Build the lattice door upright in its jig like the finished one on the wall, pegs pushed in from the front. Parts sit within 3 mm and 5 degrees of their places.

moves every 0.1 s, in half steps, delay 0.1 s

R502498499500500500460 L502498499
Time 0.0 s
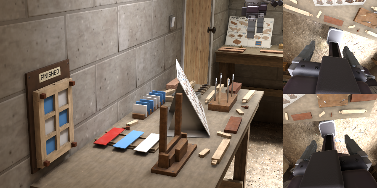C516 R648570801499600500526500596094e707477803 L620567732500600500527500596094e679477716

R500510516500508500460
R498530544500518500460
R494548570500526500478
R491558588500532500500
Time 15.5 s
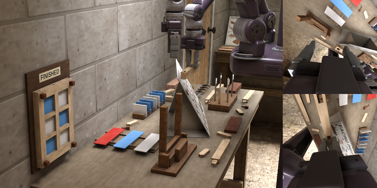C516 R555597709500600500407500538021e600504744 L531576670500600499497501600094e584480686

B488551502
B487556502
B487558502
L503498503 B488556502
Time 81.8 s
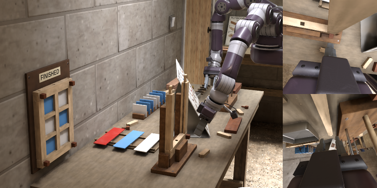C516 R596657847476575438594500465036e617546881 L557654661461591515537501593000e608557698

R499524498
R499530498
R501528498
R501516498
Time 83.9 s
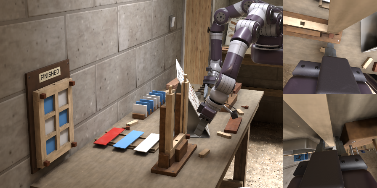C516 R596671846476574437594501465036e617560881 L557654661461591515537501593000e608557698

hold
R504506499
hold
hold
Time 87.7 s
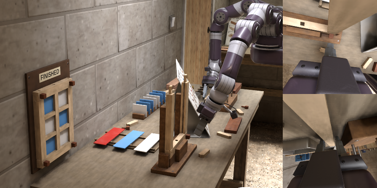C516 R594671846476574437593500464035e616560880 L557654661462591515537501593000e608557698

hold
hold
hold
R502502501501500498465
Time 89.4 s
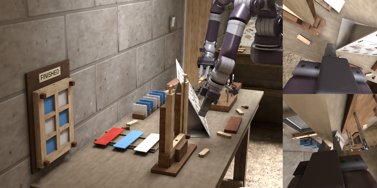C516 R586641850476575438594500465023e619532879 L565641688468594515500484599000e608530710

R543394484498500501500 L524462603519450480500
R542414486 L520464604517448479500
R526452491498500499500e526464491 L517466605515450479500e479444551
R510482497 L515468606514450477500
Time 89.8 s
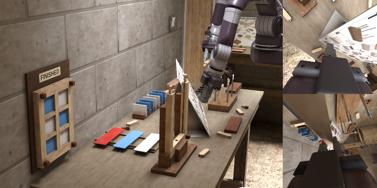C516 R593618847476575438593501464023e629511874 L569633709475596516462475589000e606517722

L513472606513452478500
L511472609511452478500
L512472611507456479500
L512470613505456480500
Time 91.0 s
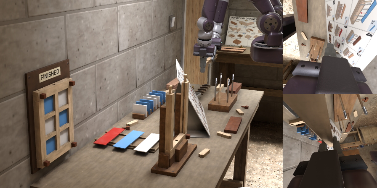C516 R594616846476574437593500464023e629509874 L576616780501600509403498525000e599493771

L508472604495494497500
L506478583498498499500
L503488549
hold
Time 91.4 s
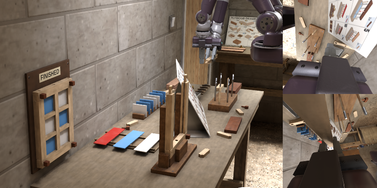C516 R594616847476574437593500464023e629509874 L578611802502600503402501519000e605492785

hold
hold
hold
hold
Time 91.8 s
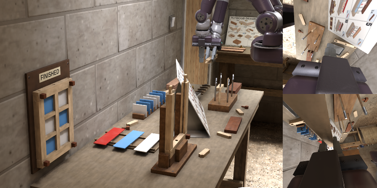C516 R594616847476574437593500464023e629509874 L578610804502600504402501519000e606492786

hold
hold
R501500498 L503498497 B499502500
B498507500
R503498497 B495514500
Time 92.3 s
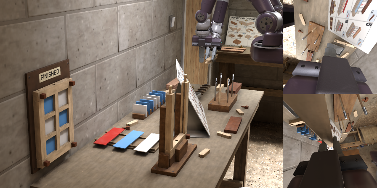C516 R594617846476574437593500464023e629509874 L578610804502600504402501519000e606492786

B492521500
B490529500
B488536501
B485542501
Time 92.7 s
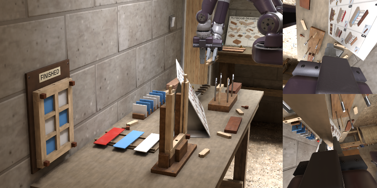C516 R594617836476574437593500464023e629509865 L578610793502600504402501519000e605492776

B483548500
B482552500
B480557500
B479560501
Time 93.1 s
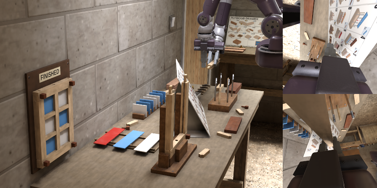C516 R593617813476574437594500465023e627509844 L576610771502600504402501519000e604492755

B478564501
B476567501
B476567500
B476569500
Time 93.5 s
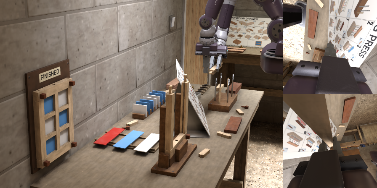C516 R591617783477574437594500465023e626509815 L575610741502600504402501519000e603492727

L502498499 B476569500
B476568501
B478564501
B479562501
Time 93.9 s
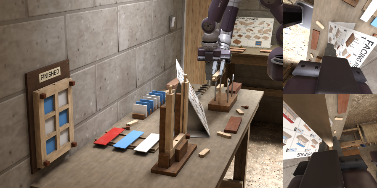C516 R589617752477574437594500465023e624509784 L573610709502600504402501519000e601492695

B479559500
B481554500
B483549500
B484545501
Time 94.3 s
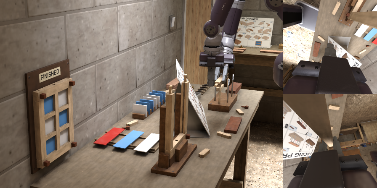C516 R588617726477574437594500465023e622509757 L572610683502600504402501519000e600492668

B486538501
B489531500
B492525500
B494518500
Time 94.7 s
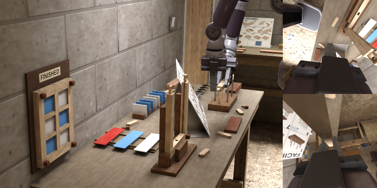C516 R587616709477575438594500465023e622509739 L571610666502600504402501519000e599492650

B496510500
hold
hold
hold
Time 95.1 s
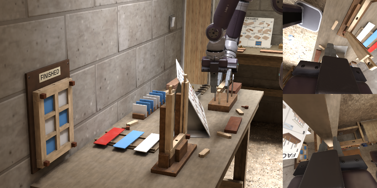C516 R587617705477574437594500465023e621509733 L571610663502600504402501519000e599492645

hold
hold
hold
hold
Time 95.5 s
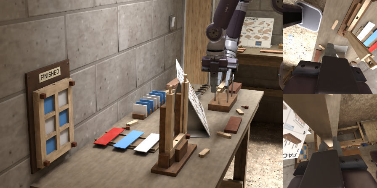C516 R587617706477574437594500465023e621509734 L571610663502600504402501519000e599492645

hold
hold
hold
Re515506494 Le499500502
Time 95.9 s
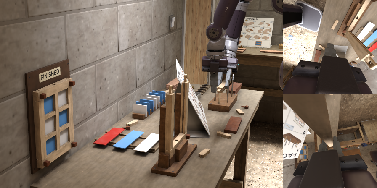C516 R587617706477574437594500465023e621509733 L571610663502600504402501519000e599492645

Re524510489 Le498498501
Re524512489 Le498498501
Re522510490 Le499500502
Re524512489 Le498500499
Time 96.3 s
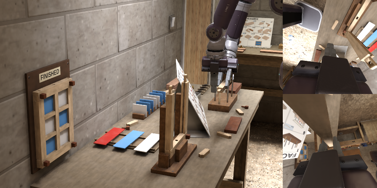C516 R587617705477574437594500465023e625510732 L571610663502600504402501519000e598492645

R502502493506492500500 L494492493498506501500
R502508479516478498500e494500471 L476480482497516503500
R501514466528466496500e485496454 L463468471493528506500
R500518463536456496500 L457464466489538507500
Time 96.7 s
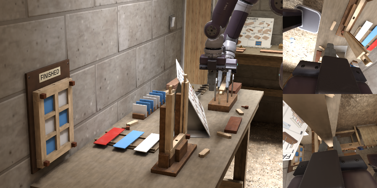C516 R587618703484579441597501475023e627512728 L567608661501600502404500527000e599491644

R501516465541450499500 L457464466488546508500
R500516469544450500500 L460466467487548506500
R499514473544450502500 L462466469487542506500
R497512476542450503500 L463466471488534503500
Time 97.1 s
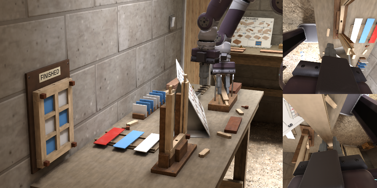C516 R586622695503594466599502512021e622510715 L558600654496600494418500557000e600489640

R496510478539450508500 L471472477492522502500
R492510479536454517500 L486486487496510501500
R489508476525462530500
R484506473509470547500
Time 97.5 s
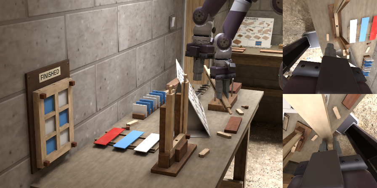C516 R584625690500600495589502545021e620509701 L552596650493599491426502568000e601488638

R482504472496476559500e542498488 Le496502501
R482500472489482565500e547512497 Le498500499
R483500469494480562500e532522489
R483502467511476553500e514528469 Le502502499
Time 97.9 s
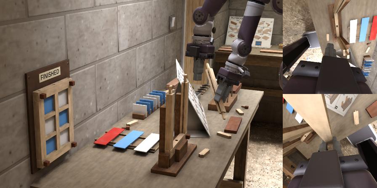C516 R580626683460591490572538559021e628509697 L553596650493599490426502567000e600488638

R481504468532476539500
R483506467548476524500
R485510467560478515500
R484510463564480514500
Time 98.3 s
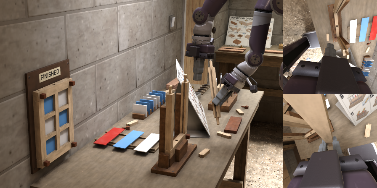C516 R576627676439580502549535580021e629515686 L553596650493599490426502567000e600488638

R481512453558480513500
R476514436551480513500
R467516420536484511500
R458520402516488506500
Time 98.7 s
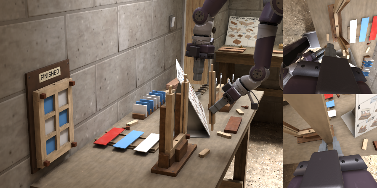C516 R570630663431569524535503594021e627524666 L553596650493599490426502567000e601488638

R502498501500500500500
hold
hold
hold
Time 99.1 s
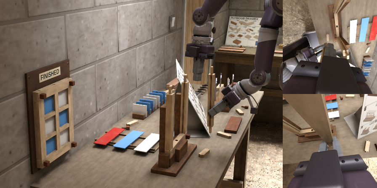C516 R569631661430567524533500594021e627527662 L553596650493599490426502567000e600488638

hold
hold
hold
hold
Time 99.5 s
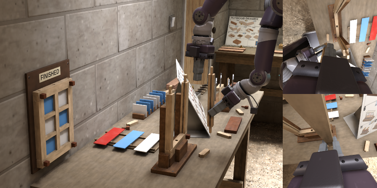C516 R569631661430567525534500594021e627527662 L553596650493599490426502567000e601488638

hold
hold
hold
R491486467500496500500 L502478506
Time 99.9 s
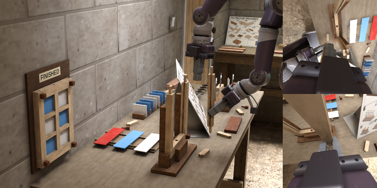C516 R569631661430567525534500594021e627527662 L553596650493599490426502567000e601488638

R476474434500492500500 L501458510
R460466414501492502500 L501450512
R443466412 L503456510e524492496
R502498501500500500500 L502498501
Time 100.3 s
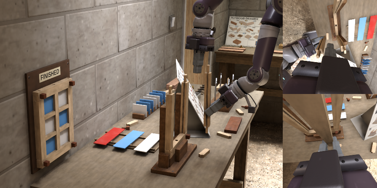C516 R562626647429567522530500596021e627527659 L552588652493599490426501567000e604486637

hold
hold
hold
hold
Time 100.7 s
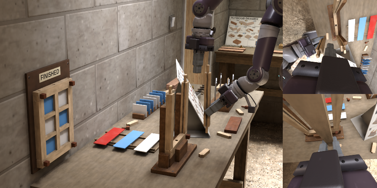C516 R564627650429567522530500595021e627527659 L552589652493599490426502567000e604487637

L500498494500498500500
L493502473503482497500
L486504450509464493500
L481508433514450492500
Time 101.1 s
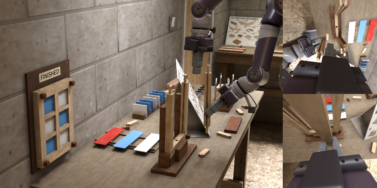C516 R564627649429567522530500595021e627527659 L551590647496600492420502560000e603487636

L479512425516442491500
L482516426518440489500
L483522432518438489500
L487530439520438488500
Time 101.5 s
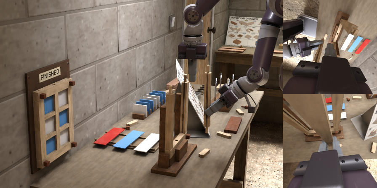C516 R564627649430567522530500595021e627527659 L546593632505600505403504523000e596490626

L491536444522436488500
L494542448522438488500
L497550453522440488500
L503558460523440485500
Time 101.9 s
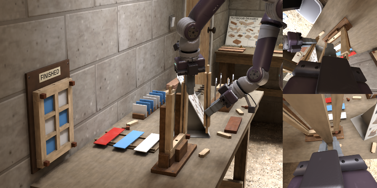C516 R564627649429567522530500595021e627527659 L543602620508597524404514478000e588496615

L506562467523440485500
L512568474525440487500
R498498499 L513572480525444487500
R473494487500502500500 L516578483527444484500
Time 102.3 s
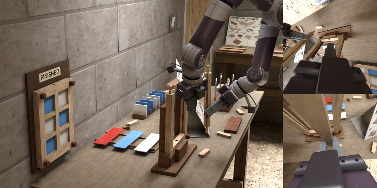C516 R564627649430567522530500595021e627527659 L544616613503589545424532443000e581507602

R447490473501506502500 L517582485527444484500
R422490465501506502500 L518586483527446486500
R412494466501506502500 L520588482527450486500
R420502483499506502500 L519580485522458490500
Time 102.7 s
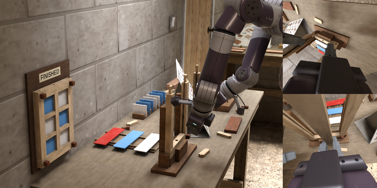C516 R550625644430567526534499594021e623532658 L547635608492578562457553427000e576523588

R435512499499506502500 L515568488514468492500
R451516511 L511540495507482496500
R464516514 L506512500
R482508509
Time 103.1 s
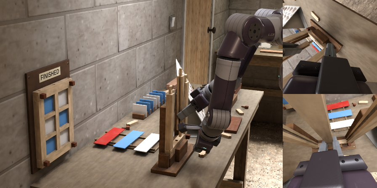C516 R537628643431567528537500593021e617542659 L549647606484572567475563426000e576539579

hold
R504496501500500500500
R504498501
hold
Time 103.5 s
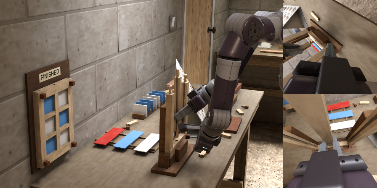C516 R535629644431567528537500593021e615545660 L550647606483572567474562426000e576539579

L502498501
hold
R503496503
hold
L503496503
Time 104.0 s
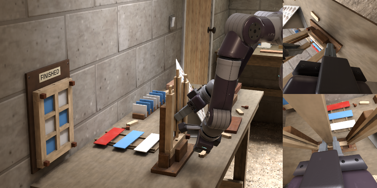C516 R535629644431567528537500593021e615545660 L550647606483572567474562426000e576539579

hold
L502498501
hold
R503500503
R504508505499498502500
R504512505497498503500
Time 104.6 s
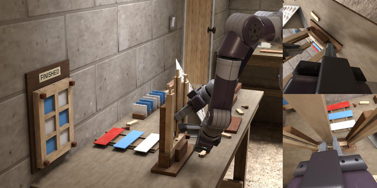C516 R535629644431567528537500593021e615545660 L550647606483572567474562426000e576539579

R503510503
R501508502
R502508501
R502516501
